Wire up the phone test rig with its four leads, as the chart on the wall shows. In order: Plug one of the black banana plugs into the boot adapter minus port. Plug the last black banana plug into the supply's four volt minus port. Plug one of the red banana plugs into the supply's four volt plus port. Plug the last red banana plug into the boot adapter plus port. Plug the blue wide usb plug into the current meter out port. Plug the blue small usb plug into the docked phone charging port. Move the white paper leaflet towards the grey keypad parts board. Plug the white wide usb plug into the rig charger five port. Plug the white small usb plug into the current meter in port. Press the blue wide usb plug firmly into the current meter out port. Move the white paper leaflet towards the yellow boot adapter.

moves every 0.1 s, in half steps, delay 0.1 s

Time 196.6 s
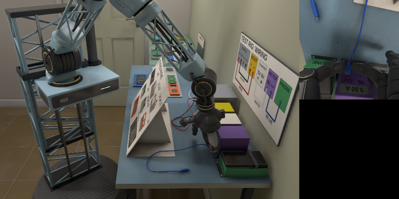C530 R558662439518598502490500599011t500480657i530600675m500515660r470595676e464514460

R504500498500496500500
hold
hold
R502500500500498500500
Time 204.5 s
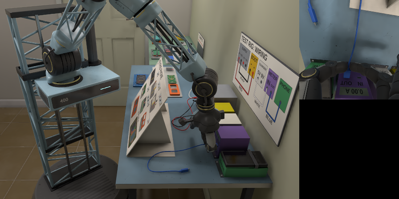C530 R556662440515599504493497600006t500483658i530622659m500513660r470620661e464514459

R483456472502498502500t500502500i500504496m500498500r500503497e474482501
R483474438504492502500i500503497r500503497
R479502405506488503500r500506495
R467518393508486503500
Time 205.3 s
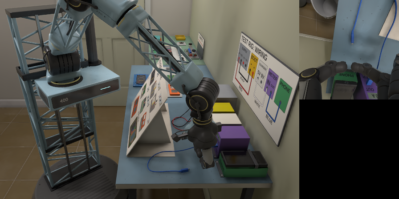C530 R543658414511599512480490598008t500483658i530619662m500514660r470624658e452519444

R461510473502494500500i500503497
Ri500507494
R496500498
Ri500507494
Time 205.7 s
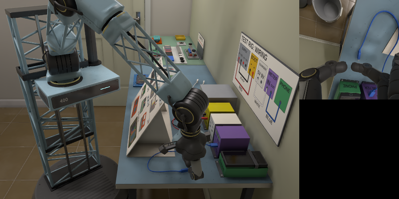C530 R534661408510598515476488596007t500484658i530618663m500514660r470625657e446521438

hold
R498502500
R496518502
R490536503500502500500
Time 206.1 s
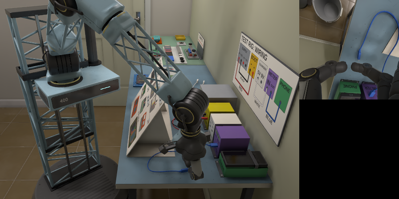C530 R534661408510598515476488596007t500484658i530624657m500514660r470625657e446521439

R485548504
R485548506500502500500
R488534513500502500500
R490518519
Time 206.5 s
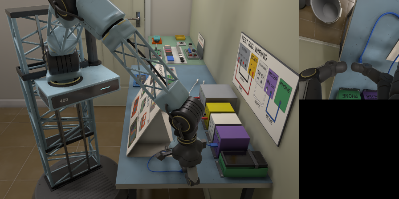C530 R532669409510598514477488597007t500484658i530625657m500514660r470625657e447524436

R493506525
R493506527m500503502
R493506527m500505504
R493508525m500507506
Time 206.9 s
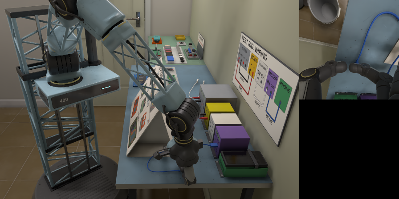C530 R530671412510598514478488597002t500484658i530625657m500509656r470625657e447523437

R496506520m500504503
R496504518
R496504518m500506504
R498504516
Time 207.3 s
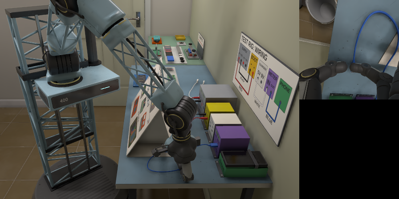C530 R529671417510598514478488597004t500484658i530625657m500511658r470625657e447521439

R498504516m500507505
R498504516m500508505
R496504516m500509506e507494511
R496504516m500509506
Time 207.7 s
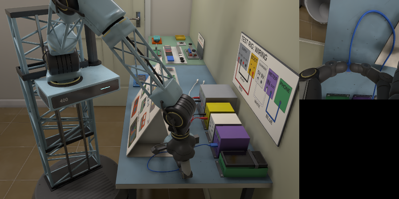C530 R529671419510599514478488597004t500484658i530625657m500511658r470625657e447520440

Rm500508506
R500502504m500499499
Rm500496498
Rm500495497
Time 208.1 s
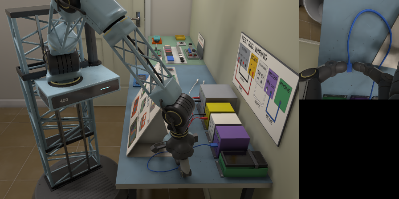C530 R528672421510599514478488597012t500483658i530625657m500519663r470625657e448519441

hold
Rt500495500m500502498
Rt500494500m500504499
Rt500494500
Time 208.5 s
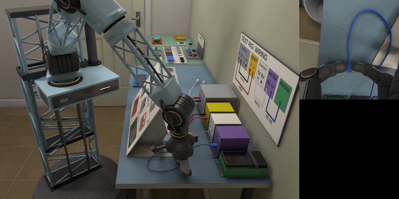C530 R528672421510598514477488597009t500483658i530625657m500516661r470625657e448519441

Rt500495500
R500500500498496500500
R500502502496490500500
R500504502494484499500
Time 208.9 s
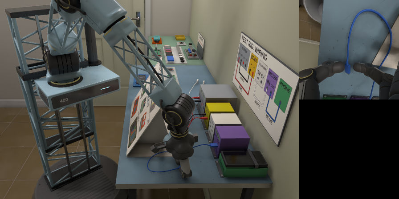C530 R528672421509599514477488597019t500477657i530625657m500519660r470625657e448519441

R500506502492478501500t500501501
R502506502492480501500
hold
Rt500501502
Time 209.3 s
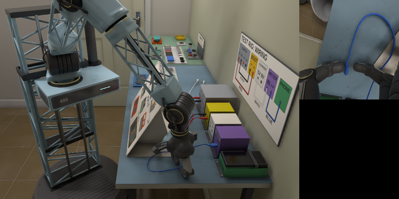C530 R528672422508599510464493593018t500478657i530625657m500519660r470625657e449518442

hold
Rt500502501m500496500
Rt500504501m500495500
Rm500495500
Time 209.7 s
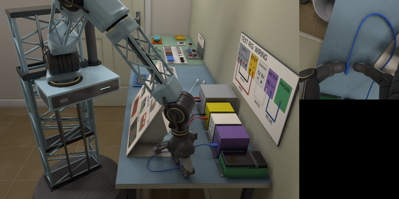C530 R528672422508599509463494593015t500479657i530625657m500518660r470625657e449518443

Rm500495500
Rt500503501m500495500
Rt500498501m500499500
Rt500500499i500499501m500498498r500499501
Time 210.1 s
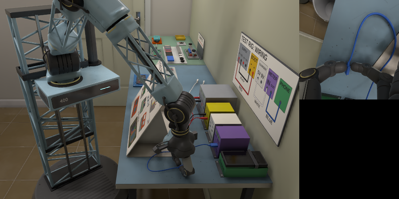C530 R528672422508599509463494593007t500482658i530625657m500513660r470625657e449518443

Rt500502498i500495504m500496496r500495504
Ri500490508m500495497r500490508
Rt500504499m500495498
Ri500492506m500497500r500492506
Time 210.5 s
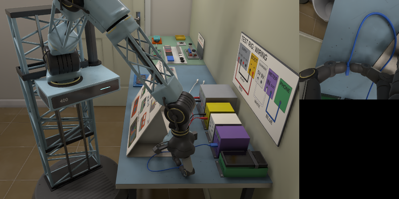C530 R528673422508599509463494593006t500482656i530620661m500511658r470620661e450518443

Ri500492506m500497500r500492506
Rt500504499m500496499r500492505
Ri500492506r500492505
Rr500492505
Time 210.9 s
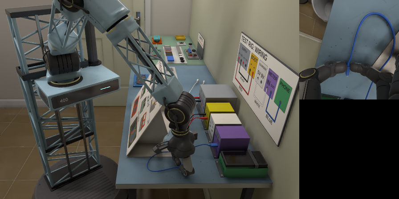C530 R528673422507599510463493593004t500483657i530617664m500511659r470609669e449519443

Ri500492506m500495499r500492505
Rr500492505
R500502498t500504498i500492505r500493504
R502494496496502498500
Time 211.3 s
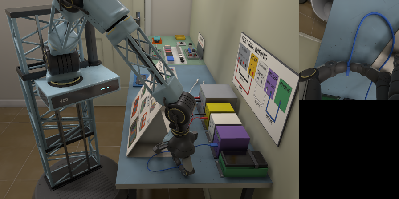C530 R528672422507599511463492593004t500483657i530615665m500511659r470606671e449519442

R505484493496506498500t500505498i500492505m500495498
R512484487498518500500i500492505r500495503
R518490484498528500500i500492505r500496502
R522496481500536500500i500492505m500493497
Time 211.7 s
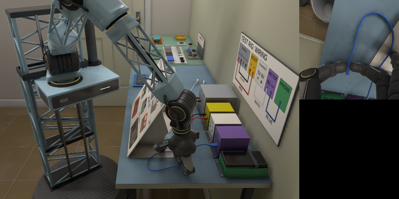C530 R530670420508599510471493595004t500484657i530607670m500511660r470601674e449518443

R524500481500538500500i500493504
R523502479500534500500
R522508483500528500500r500498500
R520512486498518500500
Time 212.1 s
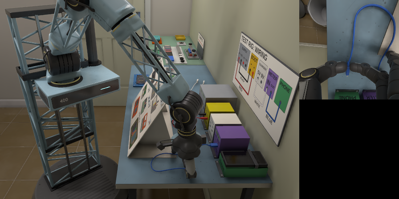C530 R534670416510599508494492600003t500484658i530601674m500510659r470598675e453519445

R517516490498510500500t500504498i500498501m500494497r500499500
Rt500502499i500503498m500497498r500508496
Rt500499500i500506497m500503500r500516491
R502504500t500496500i500513491m500507500r500524484
